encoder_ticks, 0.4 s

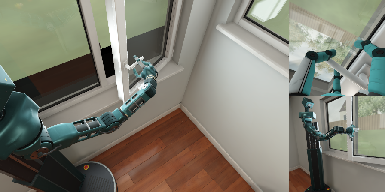R joints -49 53 62 59 -52 -141, 340 629 1322, -66 75 -8, -75 -66 8, 64, tips 0 -10 150, 48 28 152, -48 27 151. Torso joints 812. Camera 514 -181 2115, -9 58 -81, 98 20 3
1493,2651,2750,2717,1459,444,64,0,-10,150,48,28,152,-48,27,151,812

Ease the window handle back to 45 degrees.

1540,2698,2695,2751,1424,408,63,0,-9,150,48,28,152,-49,27,152,811
